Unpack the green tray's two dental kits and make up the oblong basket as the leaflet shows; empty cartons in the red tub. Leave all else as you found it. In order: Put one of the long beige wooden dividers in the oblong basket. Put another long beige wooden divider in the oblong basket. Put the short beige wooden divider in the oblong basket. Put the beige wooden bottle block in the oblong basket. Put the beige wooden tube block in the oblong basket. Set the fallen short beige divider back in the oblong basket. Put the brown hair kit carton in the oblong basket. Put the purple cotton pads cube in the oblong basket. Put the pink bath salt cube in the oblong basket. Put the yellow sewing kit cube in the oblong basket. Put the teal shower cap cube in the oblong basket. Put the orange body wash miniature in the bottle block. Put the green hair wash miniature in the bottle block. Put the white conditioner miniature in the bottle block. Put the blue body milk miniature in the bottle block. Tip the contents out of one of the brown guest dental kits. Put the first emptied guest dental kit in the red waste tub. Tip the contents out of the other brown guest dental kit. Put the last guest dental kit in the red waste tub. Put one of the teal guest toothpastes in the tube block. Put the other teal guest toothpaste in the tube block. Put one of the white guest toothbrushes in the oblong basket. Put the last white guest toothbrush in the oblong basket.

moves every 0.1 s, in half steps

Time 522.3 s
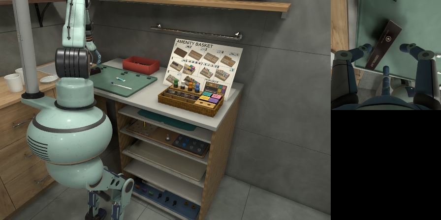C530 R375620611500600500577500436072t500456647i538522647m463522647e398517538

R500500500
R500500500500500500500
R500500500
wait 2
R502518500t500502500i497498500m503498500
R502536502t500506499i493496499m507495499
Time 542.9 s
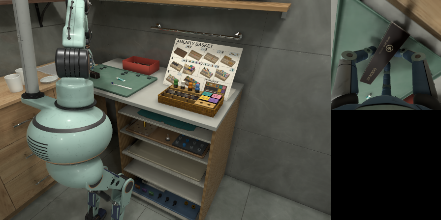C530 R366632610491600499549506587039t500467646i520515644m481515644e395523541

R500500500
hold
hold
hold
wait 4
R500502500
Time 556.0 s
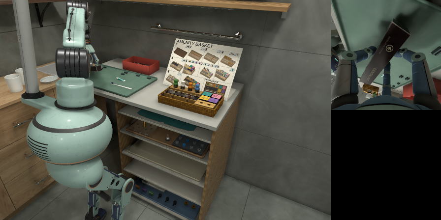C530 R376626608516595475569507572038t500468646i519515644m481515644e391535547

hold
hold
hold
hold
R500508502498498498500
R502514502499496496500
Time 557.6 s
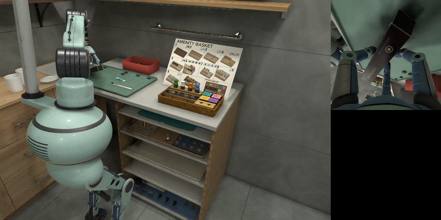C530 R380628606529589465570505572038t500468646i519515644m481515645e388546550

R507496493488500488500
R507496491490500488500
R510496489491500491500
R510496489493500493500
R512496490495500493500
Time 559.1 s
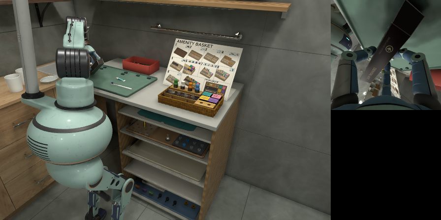C530 R385623601543577452571505571038t500468646i519515644m481515645e386553551

R507478495493500493500
R511484492497500495500
R516492484
R519498481
R519498481
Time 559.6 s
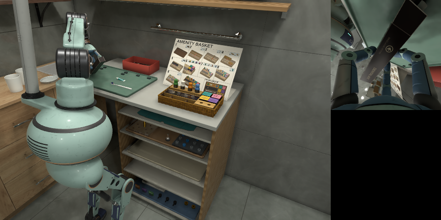C530 R389620597545575451571504571038t500468646i519515644m481515645e387548550

R519498483
R519498483
R519498483
R516498484
R512498490
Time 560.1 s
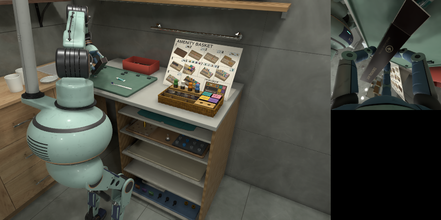C530 R393620593545575451571504571038t500468646i519515644m481515645e390539548

hold
hold
hold
R490498486502500500500
R479496475504500503500
R476494470
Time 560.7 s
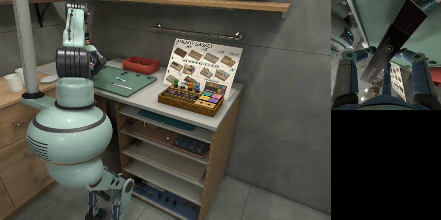C530 R392619590544576452571504571038t500468646i519515644m481515645e390534546

R476496470502500502500
R474496472
R474496470
R474496470
R474496472
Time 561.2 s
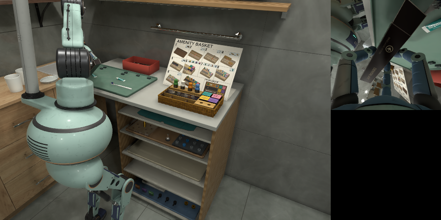C530 R385618582544576453570504571038t500468646i519515644m481515645e387528542

R476496472
R480496471
R500490474503500505500
R519484479505500507500
R531484482507502509500
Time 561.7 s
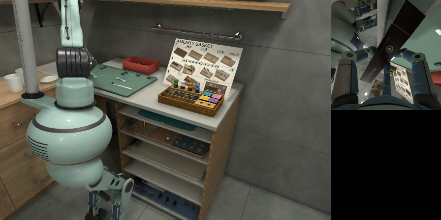C530 R383616574542579455570504571038t500468646i519515644m481515645e388520537

R532488487509502509500
R530492486509500509500
R532496487507500509500
R534498487507500509500
R532500487509500507500
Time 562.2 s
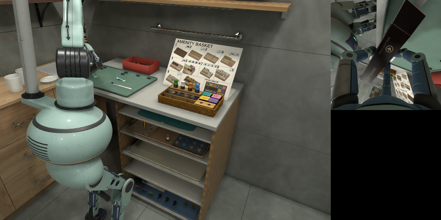C530 R392615571534585460570505571038t500468646i519515644m481515645e396510531

R533502485509500507500
R533506483509500509500
R533508483509500509500i497493498m503495498
R533508483509500509500
R531512482509500509500
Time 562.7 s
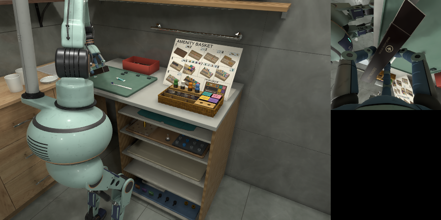C530 R400617566527591468570505571038t500468646i519515644m481515644e403502525

R529516482507500507500
R529518482507500507500
R529520482507500509500
R527520480507500507500
R525520479505500505500
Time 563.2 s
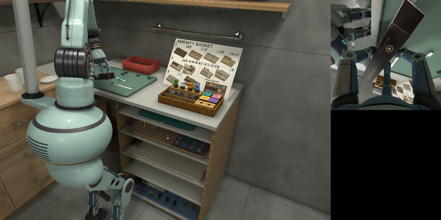C530 R408622561520594474569505572038t500468646i519515644m481515644e409499521

R526516477504500503500
R528510476
R528504474
R528502474498500498500
R526502476496500497500
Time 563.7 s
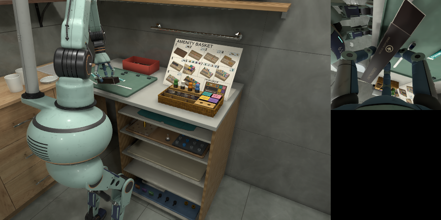C530 R416625555519595475570505572038t500468646i519515644m481515644e413496518

R521500479496500497500
R514500488
hold
hold
hold
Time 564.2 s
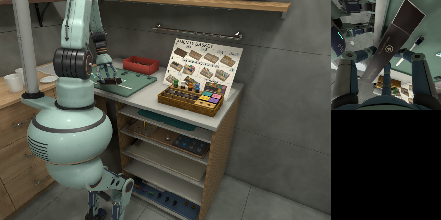C530 R419625552520594474570505572038t500468646i519515644m481515644e414496517

hold
R508484517502498500500
R514470541506496501500
R526470571510494503500
R536476596512492504500
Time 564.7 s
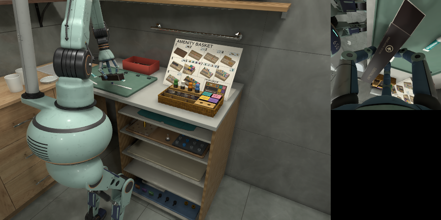C530 R422620561520596478567503574038t500468646i519515644m481515644e415496517

R542484609512490504500
R545486618514488502500
R545486620516488502500
R545488620518488503500
R545488618516488502500
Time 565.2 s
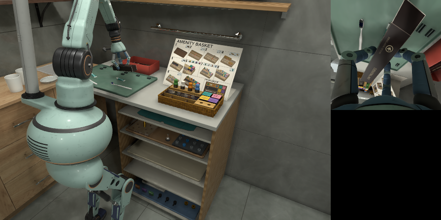C530 R434616593518598492560496580038t500468646i519515644m481515644e420504527

R545488618516488502500
R543490618516490502500
R543488618518490503500
R544490616518488501500
R544490614516488500500
